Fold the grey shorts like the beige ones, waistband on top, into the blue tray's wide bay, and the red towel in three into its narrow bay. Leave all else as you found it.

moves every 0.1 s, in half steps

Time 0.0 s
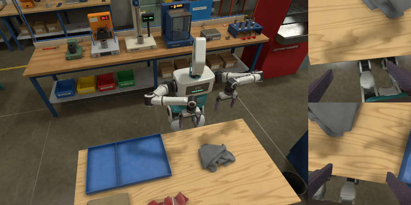C544 R557791479500600500403500476128e485733496 L631783514500600500403500476128e695731551

hold
E490501
E465502
E432504
E403506
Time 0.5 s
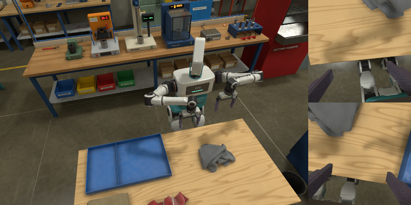C544 R557791479500600500403500476128e485733496 L631783514500600500403500476128e695731551

E390507
E397507
E423505
hold
hold
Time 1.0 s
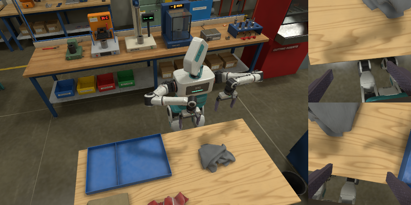C544 R557791479500600500403500476128e485733496 L631783515500600500403500476128e695731551

hold
hold
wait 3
E506500
E527500
E559500
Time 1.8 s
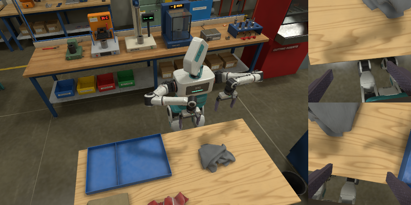C544 R557791479500600500403500476128e485733496 L631783514500600500403500476128e695731551

E593500
E619500
E633500
E632500
E617500
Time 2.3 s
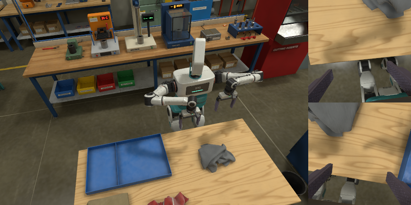C544 R557791479500600500403500476128e485733496 L631783514500600500403500476128e695731551

E588500
E552500
hold
hold
hold
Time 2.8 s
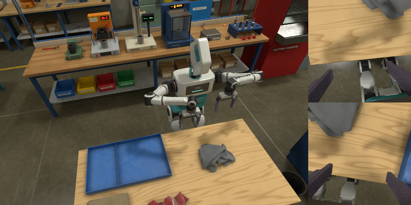C544 R557791479500600500403500476128e485733496 L631783514500600500403500476128e695731551

hold
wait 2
E500503
E500521
E500548
E500570
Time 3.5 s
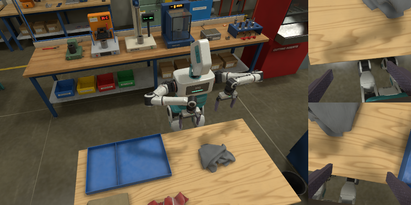C544 R557791479500600500403500476128e485733496 L631783515500600500403500476128e695731551

E500574
E500555
hold
hold
hold
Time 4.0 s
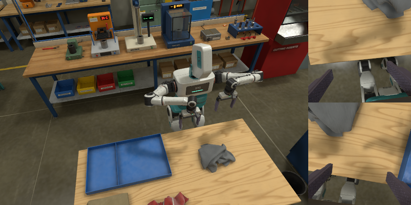C544 R557791479500600500403500476128e485733496 L631783514500600500403500476128e695731551

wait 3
E500499
E500486
E500462
E500440
E500434
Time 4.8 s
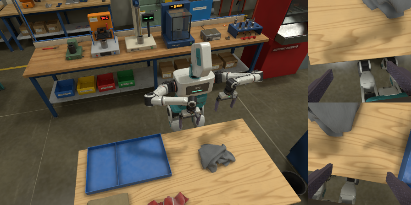C544 R557791479500600500403500476128e485733496 L631783514500600500403500476128e695731551

E500450
hold
hold
hold
hold
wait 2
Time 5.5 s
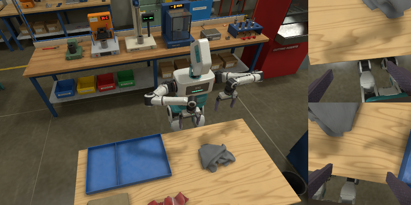C544 R557791479500600500403500476128e485733496 L631783515500600500403500476128e695731551

R508502483500496500494 L504506474500504500494
R518506469500492500488 L506512450500508500488
R522508462500492500500 L509516438500508500500
R520506462500492500488 L509514438500508500482
R519506464500490500500 L507514440500508500500
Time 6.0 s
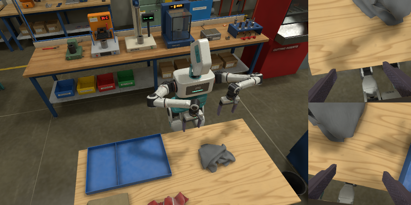C544 R561792471500600501405500470110e490735493 L633786502500600501402500482110e692734545

R521506464498490500494 L507514440498508500494
R522506462498492500500 L509514440498508500500
R521506464500492500494 L508514442498508500494e481504477
R519506464500492500500 L506514442498508500500e479504476
R519506464498492500494 L507514440498510500494e477504476
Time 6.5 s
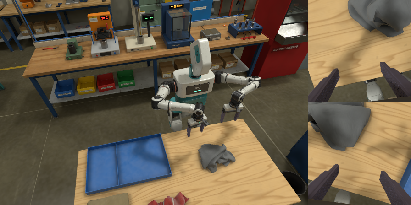C544 R567793461500600501407500462098e498736490 L635790486500600501401500489098e687736538

R521506464498492500500 L509514440498510500500
R522506462500492500494 L509514440498508500494
R520506462500492500500 L509514440500508500500
R519506464498492500494 L507514440500508500494
R521506464498490500500 L507514440498508500500
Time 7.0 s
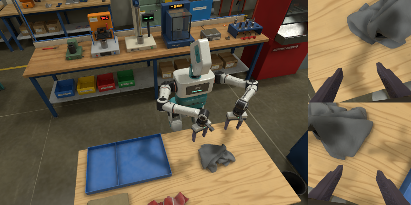C544 R572795451500600501411500455080e508738487 L637794470500600501400500498080e679739530

R521506466498492500500 L508512444498508500500
R512504478498496500500 L506508467
hold
L500498500
R500498502500500500500
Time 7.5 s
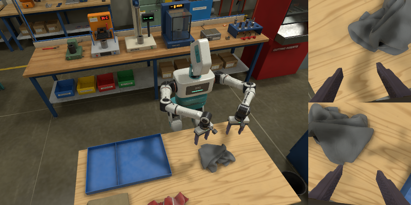C544 R575796446500600500413500452080e512739487 L638796462500600501400500502080e674741526

R500500500
hold
L500502500498502501494
L497506503493512502500
L495512505488522505488
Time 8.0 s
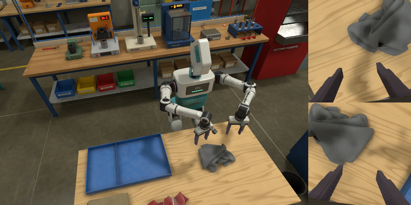C544 R575796446500600500413500451080e513739487 L638796462499600498400499505080e676741527

L493516504484526506500
L493520504484526506481e535510523
L491524504486526505500
L491526502486526505494
L490530500484528506500
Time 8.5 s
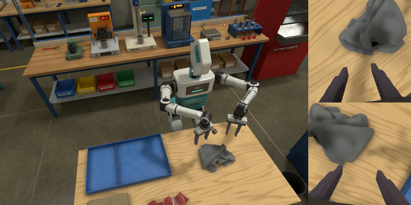C544 R575796446500600500413500451080e512739487 L636802463492599485405497530055e685745533

L490532500484528506494
L490536500486526507500
L490538498486526507494
L488538497484526504500
L488538497484526504497
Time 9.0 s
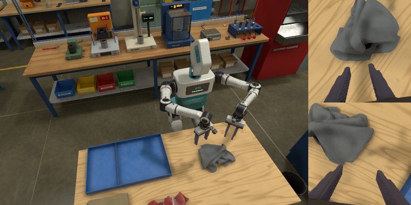C544 R575796446500600500413500451080e512739487 L633812463482595474416498554043e692753539

L486542497488520505500
L487544493493514504500
L486550488e497518495
L485554484
L484560480
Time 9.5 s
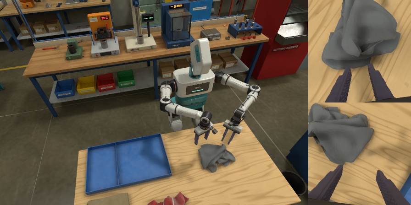C544 R575796446500600500413500452080e512738486 L629825460476593471422500563040e693760538

L485560478
L491538485
hold
hold
hold
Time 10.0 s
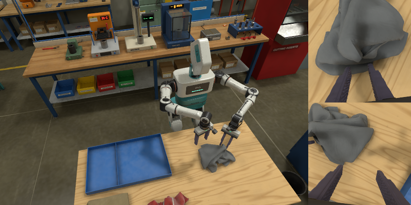C544 R575796446500600500413500452080e512738486 L627833457476593471422500563040e690764536

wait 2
L500502500
L499506498
L499510498
L497510497
L497510497
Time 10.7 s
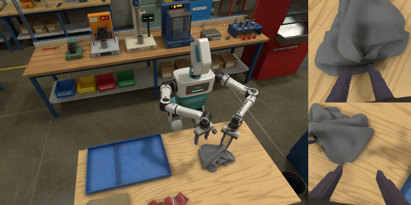C544 R575796446500600500413500451080e512738486 L627835457476593471422500563040e689765535

L497510497
L497512497
L497512495
L499510496
L499510498
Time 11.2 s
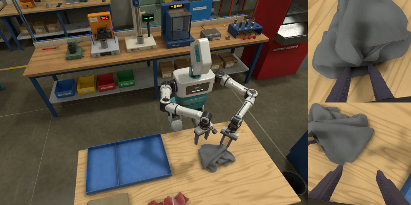C544 R575796446500600500413500451080e512738486 L626838456476593471422500563040e688767534

L499510498
L497510497
L497510495
L497510495
L499510498
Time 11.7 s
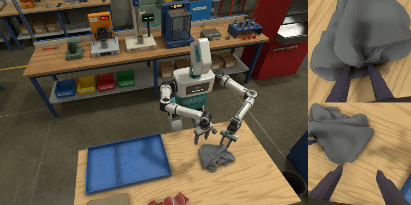C544 R575796446500600500413500451080e512738486 L625840455476593471422500563040e687768533

L499512498
L497512497
L497512497
L500500500
L501500502
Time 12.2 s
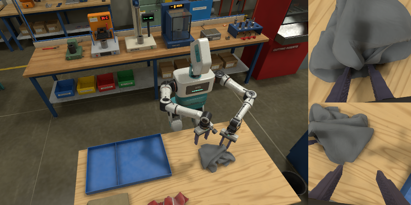C544 R575796447500600500413500451080e512738486 L625841454476593470422500563040e687769533

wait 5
L500504500
hold
L500506502
L502506500500500500494
hold
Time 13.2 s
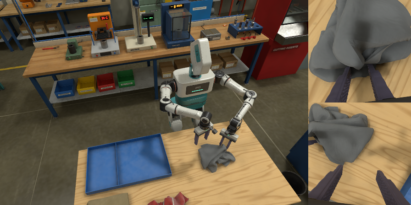C544 R575796446500600500413500451080e512738486 L625841454476592470422500563040e687769533

hold
L500508502
hold
hold
L500508500502500500497
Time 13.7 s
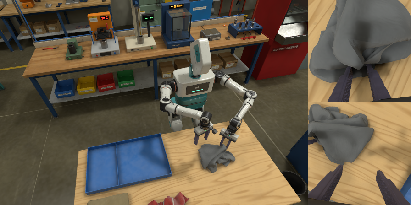C544 R575796447500600500413500451080e512738486 L625841454476592470422500563032e687769533

hold
L500508500500500498495
hold
L500508502500500500496
hold
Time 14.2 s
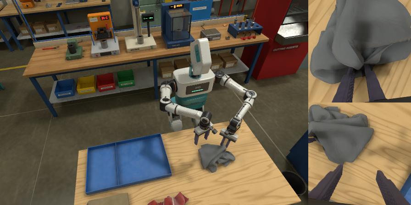C544 R575796447500600500413500451080e512738486 L625841454476592470422500563023e687769533

L502508500502500500495
hold
L502508500502500499496
hold
L500508500500500500495
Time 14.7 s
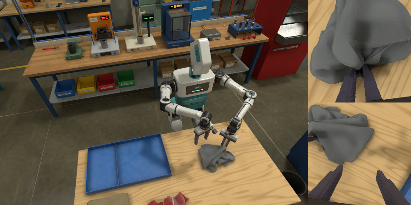C544 R575796447500600500413500451080e512738486 L625841454476592470422500563011e687769533

hold
L502508500500500498497
hold
L502508500500500500497
hold
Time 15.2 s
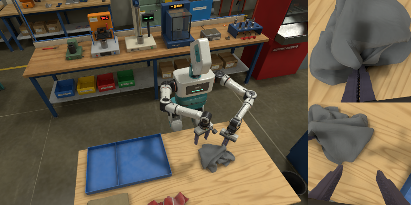C544 R575796447500600500413500451080e512738486 L625841454475592470422500563003e687769533

L502508500502500499500
hold
hold
hold
hold
hold
hold
hold
hold
hold
hold
hold
hold
hold
hold
hold
hold
L502506500
hold
L502508500
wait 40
R486498499 L509492506500500500500
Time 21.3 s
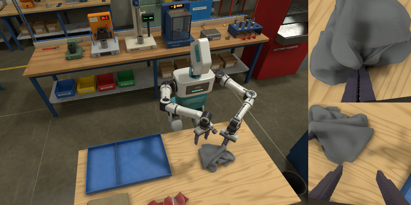C544 R575796447500600500413500451080e512738486 L625841455476592470423500563003e687769533

R471496499 L514478512
R465494502 L514464512498500501500
R465494502 L510460511
R467496500 L508460510498500501500
R467496500 L506458508
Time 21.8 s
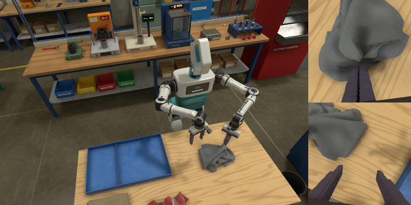C544 R565794446500600500413500452080e504738487 L628832458475592469422500563002e691766537

R467496502 L504454509500500502500
R468496503 L504454509500500502500
R469496501 L502452507498500501500
R469496501 L501450504498500501500e509474506
R467496500 L499448506497500505500
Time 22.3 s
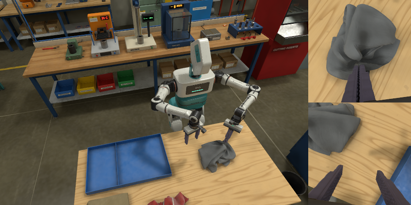C544 R557793447500600500413500451080e497738489 L629818460473590467422500563002e694760540

R467496500 L495446505492500506500
R468494503 L491444504490500508500
R467494502 L489440501492500508500
R467494500 L487434501492500508500
R467496500 L487432501490500508500
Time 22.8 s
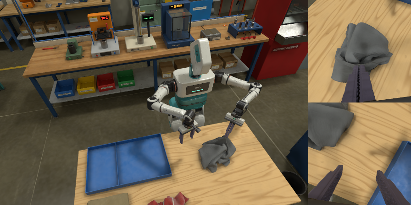C544 R548792447500600500413500451080e490739492 L626802460467585459422500563002e697756544

R468496503 L485432502490500508500e507476512
R470496503 L484432500492500508500
R473496502 L482432500492500508500
R475498500 L484434498490500508500
R477500501500502500500 L486434497490500508500
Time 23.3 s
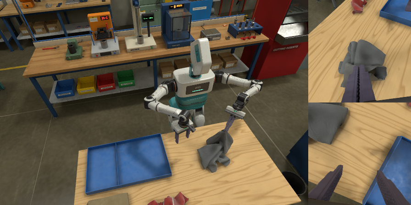C544 R540791447500600500412500452080e484739494 L622783460461578452422500563002e698751546

R481500502500504500494 L486434497492500508500
R484500500500506500500 L486434497492500506500
R484500500500510500489 L486434497490500506500
R483500502500512500500 L486436497490500508500e496478501
R485500502500510500484 L486436497492500508500e494474501
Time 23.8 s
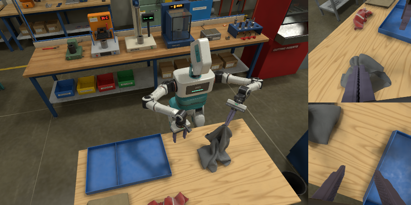C544 R535791448500600500409500459064e480740496 L618765459456571445422500563002e697746546

R485500501500510500500e492494506 L486436497492500506500
R487500501500510500496 L484436496490500506500
R489498501500510500500 L486436497490500508500
R489500501500512500495 L486436497492500508500
R492500500500512500500 L486434497492500508500
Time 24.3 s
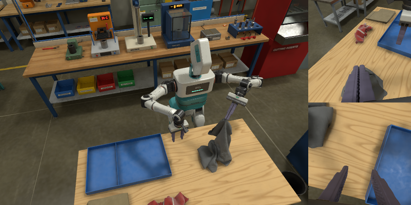C544 R532791448500600500405500469055e478739497 L614748459452564440422500563002e695741545

R492500500500510500495 L484436496490500506500
R494500501500510500500 L486436497490500506500
R496500501500510500500 L486438497492500506500
L492462498495500505500
hold
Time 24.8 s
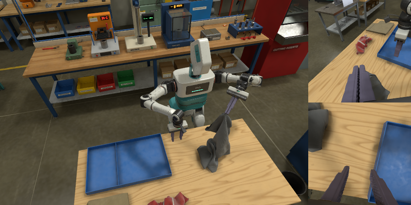C544 R531791448500600500403500476050e477739498 L611734458449558436422500563002e692736543

hold
hold
hold
hold
hold
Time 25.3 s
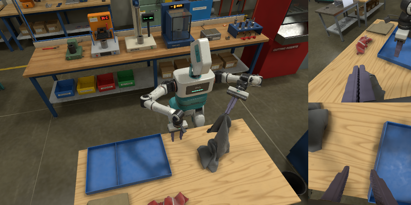C544 R531791448500600500403500475050e477739498 L611734458449557436422500563002e692737543

hold
hold
hold
hold
hold
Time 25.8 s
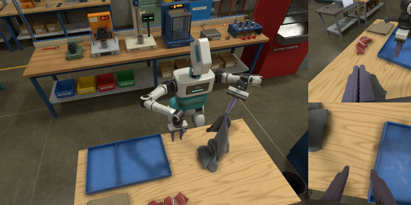C544 R531791448500600500403500475050e477739498 L611734458449558436422500563002e692737543

hold
hold
hold
hold
hold
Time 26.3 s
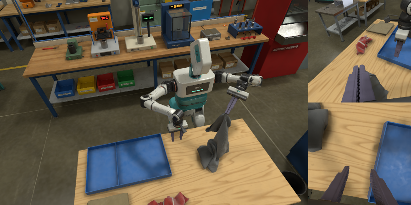C544 R531791448500600500403500475050e477739498 L611734458449558436422500563002e692737543

hold
hold
hold
hold
hold
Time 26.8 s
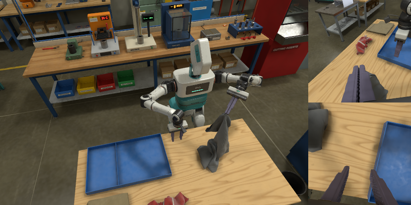C544 R531791448500600500403500475050e477739498 L611734458449558436422500563002e692737543

hold
hold
hold
hold
hold
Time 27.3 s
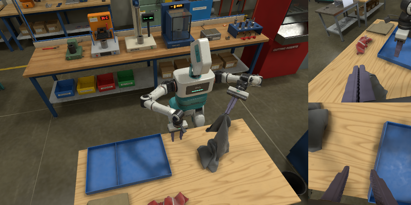C544 R531791448500600500403500475050e477739498 L611734458449558436422500563002e692737543

hold
hold
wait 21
L498494500
L495472497497500503500e496488501
L491448496492500506500e493482502
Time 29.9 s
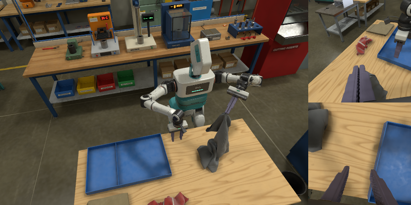C544 R531791448500600500403500475050e477739498 L611732457448556436422500563002e692735543

L488438497490500508500e492482500
L488436497490500508500e490484498
L489438495490500508500e490484498
L489438495489500510500
L489436495489500510500
